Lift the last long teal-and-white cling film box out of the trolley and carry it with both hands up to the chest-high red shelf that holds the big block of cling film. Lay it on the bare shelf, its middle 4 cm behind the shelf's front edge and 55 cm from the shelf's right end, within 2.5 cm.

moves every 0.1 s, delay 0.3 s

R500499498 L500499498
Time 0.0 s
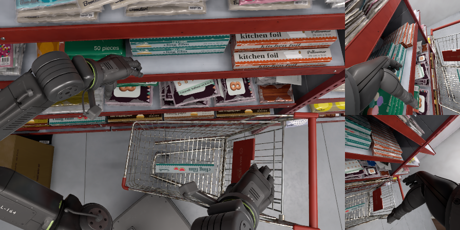C576 R533639249500600500577500563081t513490603i518589604m503590605r489590602l476588586e533604160 L469655308500600500423500436081t513510603i518411604m503410605r489410602l476412586e392634255

hold
Li501500500r500509501l500502501
Lm501500500r500536496l502520506
Li502500500m502500500r502554473l505545497
Lr502543457l506551473
Lr502520462l504532460
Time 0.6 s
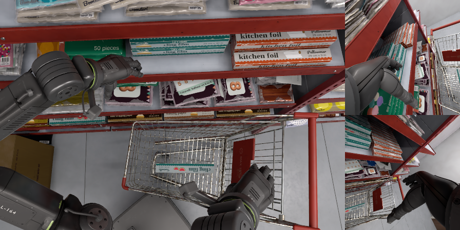C576 R533639249500600500577500563081t513490603i518589604m503590605r489590602l476588586e533604160 L469655308500600500423500436081t513510603i518411604m503410605r489416603l477414587e392634255

Lr501503481
Ll500500488
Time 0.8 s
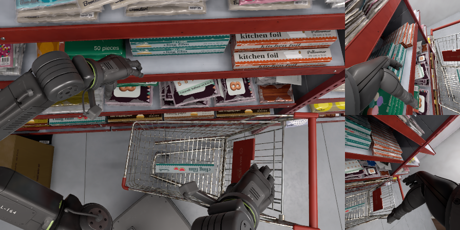C576 R533639249500600500577500563081t513490603i518589604m503590605r489590602l476588586e533604160 L469655308500600500423500436081t513510603i519411604m505410605r490458587l480447589e392634255

Lr500500498l500500496
R500502498 L500501498r500499497l500500498
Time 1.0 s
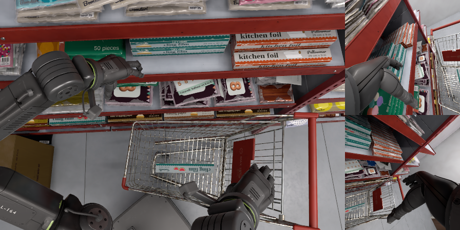C576 R533639249500600500577500563081t513490603i518589604m503590605r489590602l476588586e533604160 L469655308500600500423500436081t513510603i520411604m505410605r491467564l482468564e392634255

R500507498e500507501 L500506498e500508500
R500514498e499515501 L500514498e500516500
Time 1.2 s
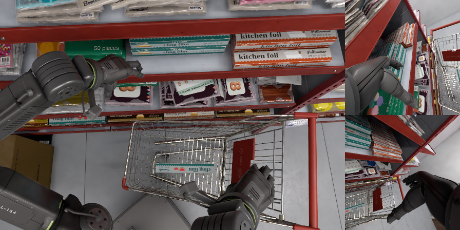C576 R533639249500600500577500563081t513490603i518589604m503590605r489590602l476588586e533604160 L469655308500600500423500436081t513511603i520411604m505410605r492467559l482468552e392634255

R499522498e499523501 L500522498e500523500
R499528498e500526500 L500528498e499527500
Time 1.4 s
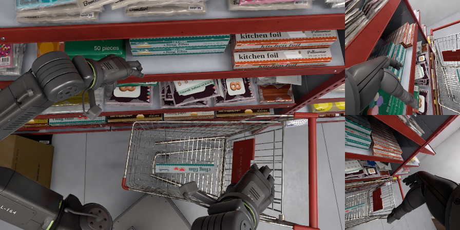C576 R533640249500600500577500563081t513490603i518589604m503590605r489590602l476588586e534604160 L469655308500600500423500436081t513511603i520411604m505410605r492466557l482467551e392635255

R499530498e501526500 L499530498e498529500
R500528498e501526500 L499528498e499528501
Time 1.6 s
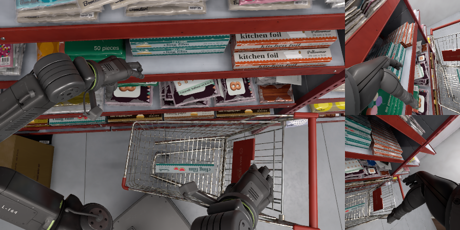C576 R533643249500600500577500563081t513490603i518589604m503590605r489590602l476588586e533608160 L469658308500600500423500436081t513511603i520411604m505410605r492466556l482467550e392638255

R500525498e500525501 L499525498e500526501
R500524498e500525501 L500523498e500525500
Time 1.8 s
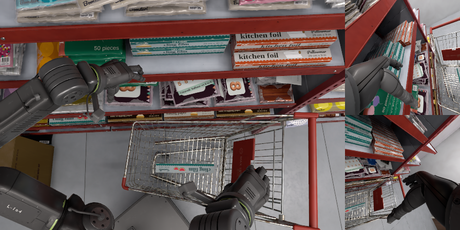C576 R533648249500600500577500563081t513490603i518589604m503590605r489590602l476588586e534613160 L469664308500600500423500436081t513511603i520411604m505410605r492466556l482467550e391644255

R500524498e499525501 L500523498e500524500
R500525498e500525501 L500524498e500525500
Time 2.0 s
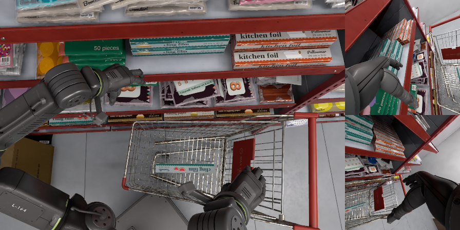C576 R533653249500600500577500563081t513490603i518589604m503590605r489590602l476588586e534617160 L469669308500600500423500436081t513511603i520411604m505410605r492466556l482467550e391648255

R500525498e500525501 L500524499e500526501
R500524498e500525501 L500524499e500525501
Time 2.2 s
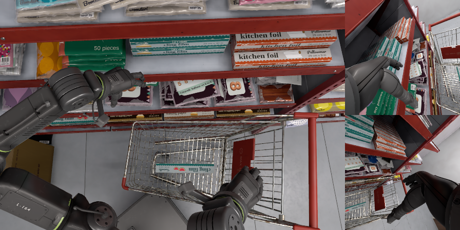C576 R533658249500600500577500563081t513490603i518589604m503590605r489590602l476588586e534622160 L469673308500600500423500436081t513511603i520411604m505410605r492466556l482467550e391653255

R500523498e499525501 L500523498e500525500
R500522498e499525501 L500522498e500525500
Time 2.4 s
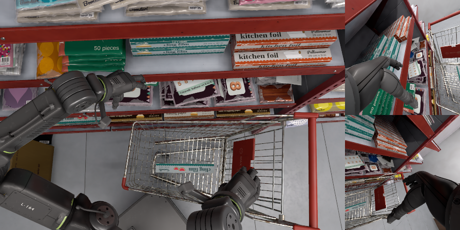C576 R533662249500600500577500563081t513490603i518589604m503590605r489590602l476588586e534626160 L469678308500600500423500436081t513511603i520411604m505410605r492466556l482467550e391657255

R500518498e498525501 L500518498e501523500
R499511498e498518501 L500511498e502516500
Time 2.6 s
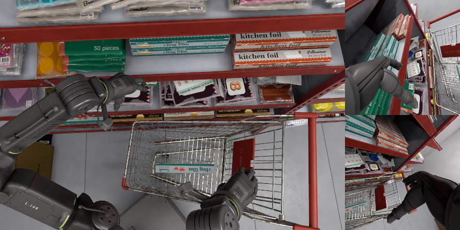C576 R533667249500600500577500563081t513490603i518589604m503590605r489590602l476588586e534630160 L469682308500600500423500436081t513511603i520411604m505410605r492466556l482467550e391662255

hold
L500500498
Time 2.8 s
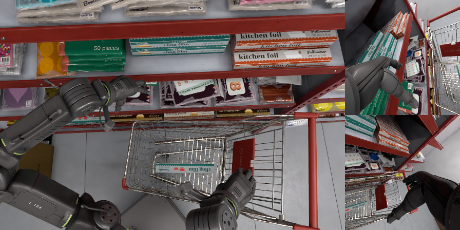C576 R533671249500600500577500563081t513490603i518589604m503590605r489590602l476588586e534635160 L469686308500600500423500436081t513511603i520411604m505410605r492466556l482467550e391666255

hold
hold
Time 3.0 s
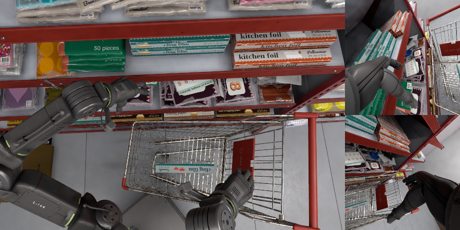C576 R533673249500600500577500563081t513490603i518589604m503590605r489590602l476588586e533637160 L469688308500600500423500436081t513511603i520411604m505410605r492466556l482467550e392668255

Li500501500
Rt500505501i500495501m500495500r500495500l500497502 L500502498t500495501i500508501m500505500
L501506497501500499500
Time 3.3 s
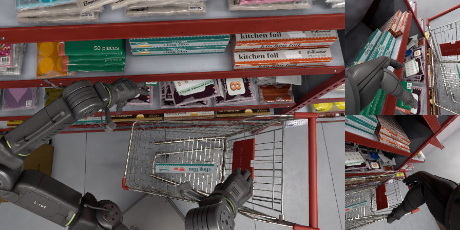C576 R533673249500600500577500563081t513490603i518589604m503590605r489590602l476588586e533637160 L469688308500600500423500436081t513511603i520411604m505410605r492466556l482467550e392668255

Ri500494501m500495500r500495500l500497502 L504514496502501497500t500495501m500505500
Rt500505500i500496500m500495500r500495500l500496502 L507524495503501495500t500495500m500505500
Rt500505501i500498500m500499500 L511537493504502493500t500493501i500503500m500503500r500500499
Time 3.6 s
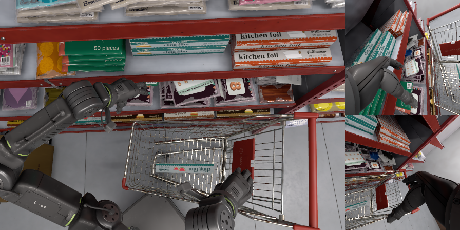C576 R533673249500600500577500563081t513492604i518586605m503587605r490587602l476586587e533637160 L469689308500600500423500436081t513508604i520416605m505413605r492466556l482467550e391668255

Rt500513502i500495501m500497501 L515548491505502492500t500498500i500501500e488516496
Rt500503500i500499500m500499500 L517556489505502491500m500501500e489513494
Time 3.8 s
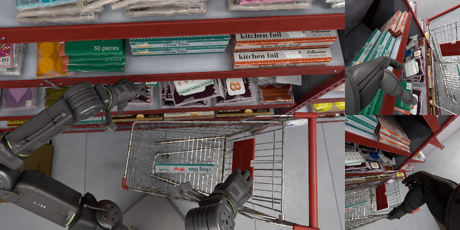C576 R533673249500600500577500563076t513495604i518583606m503584605r490584602l476585588e533637160 L470691308502600501423502437075t513505604i520419605m505416605r492466556l482467550e390670255

Rt500509501i500495501m500496500 L518559488504502490500i500499500e492508495
Rt501515500i500492501m500495500 L517559487502500489500i500499500e496505498
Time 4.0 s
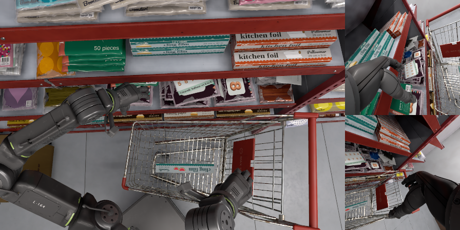C576 R533673249500600500577500563071t513498605i518581605m503583605r490581602l476582589e533637160 L472698307507600504422508437069t513501605i520421605m505418605r492466555l482467550e387674255

R500500498t500494499i500502499m500500499 L516557486499499489500
R500502499501501500500m500502500 L514555485494496489500
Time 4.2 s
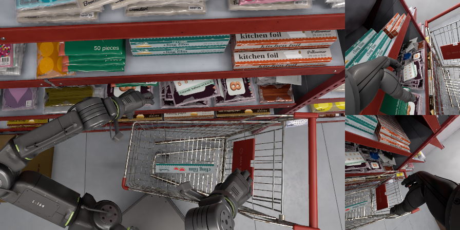C576 R533673249500600500577500563064t513503605i518579606m503581606r490581602l476582589e533637160 L476709306512599507422514439070t513502605i520420605m505419605r492466555l482467550e386675254

R500506500501502500500 L512552485490494489500
R500515502501505501500 L511550485486492490500
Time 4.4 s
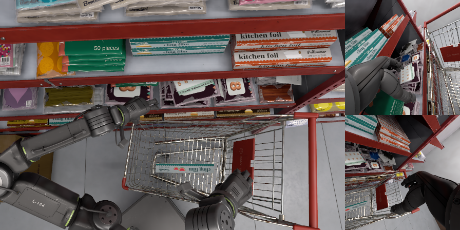C576 R533673249500600500577500563052t513512606i518574607m503578606r490581602l476582589e533637160 L479720304519598508423520439070t513502605i520420605m505419605r492466555l482467550e386676254

R499525505502508502500i500501500 L510548485483491490500
R499539508504512504500 L509547486482490490500
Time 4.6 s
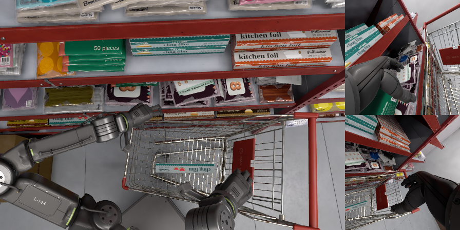C576 R533673249500600500578500563066t513501605i518579605m503580605r490581602l476582589e533637160 L482730301525597504426522436070t513502605i520419605m505419605r492466555l482467550e387676256

R499550511505515505500 L509547485482490490500
R499558512505518505500e507511525 L509548485482490490500
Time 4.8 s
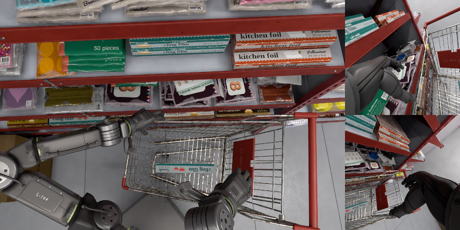C576 R533676250499600501580500560070t513498605i518580605m503581605r490581602l476582589e533637161 L484739299531595497431521431070t513502605i520419605m505419605r492466555l482467550e387681260

R499562513506519505500e516518532 L510548485482490491500
R499564514506520505500e523524537 L510548485482490491500
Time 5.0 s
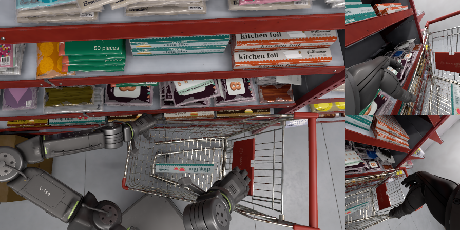C576 R533681251498600503583500556070t513498605i518581605m503581605r490581602l476582589e533638162 L485745297536593490435518426070t513502605i520419605m505419605r492466555l482467550e386685262

R499564514506520506500e524530540 L511548484482490492500
R499564514506520506500e525535542 L512549482484490494500
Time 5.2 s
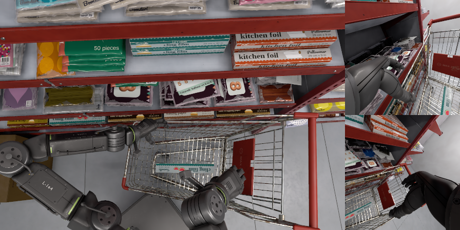C576 R532694254494600507590502544070t513498605i518581605m503581605r490581602l476582589e535641169 L487756293545587481442512419070t513502605i520419605m505419605r492466555l482467550e386696267

R498564514507520506500e525542542 L514551481485490497500
R498564514507520506500e524548542 L518552479488490501500
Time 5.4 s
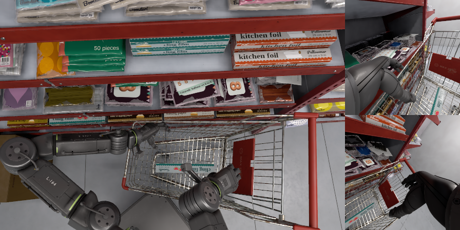C576 R532706257492599511594503533070t513498605i518581605m503581605r490581602l476582589e539646176 L490764291551582474448505415070t513502605i520419605m505419605r492466555l482467550e388702270

R498565514507520506500e523555540 L521553478491489505500
R499565513506520506500e522560537 L525553477493489509500
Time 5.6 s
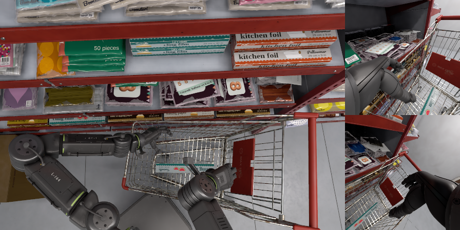C576 R532717260490598516598506521070t513498605i518581605m503581605r490581602l476582589e544652183 L492773288556577469453498412070t513502605i520419605m505419605r492466555l482467550e391708274

R501565511506519507500e520562532 L527554477495489512500e567527541
R503564507506518509500e521562523 L528554476496490515500e571534533
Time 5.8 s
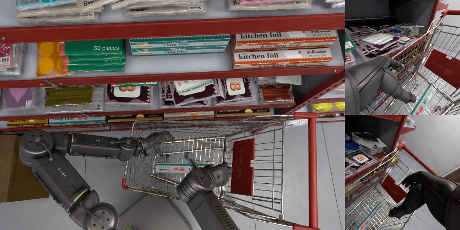C576 R532729263489597521599509509070t513498605i518581605m503581605r490581602l476582589e548662190 L495782284557575467459491409070t513502605i520419605m505419605r492466555l482467550e398712280

R506564503505517512500e523563514 L527555476497491516500e571538523
R509564498505516514500e528567504 L524554477499492518500e572537515
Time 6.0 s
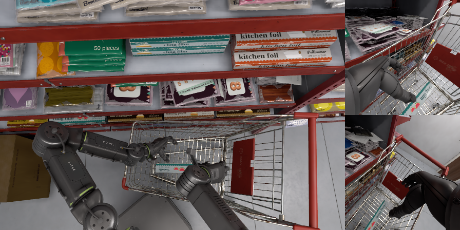C576 R532741266488596526599513497070t513498605i518581605m503581605r490581602l476582589e552673197 L500792280555577467466485407070t513502605i520419605m505419605r492466555l482467550e409717288

R512565495505515516500e531570495 L522554480500494520500
R514565492504514517500e532577487 L520553483502495522500
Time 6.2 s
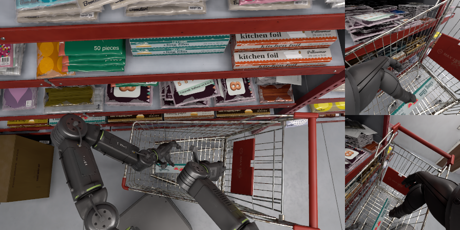C576 R532752268486594530597519487070t513498605i518581605m503581605r490581602l476582589e556684199 L505802277550581469473480406070t513502605i520419605m505419605r492466555l482467550e422724293

R515565491504513518500e526573482 L518552485502496522500
R515565491504513518500e521564477 L514547487502496522500
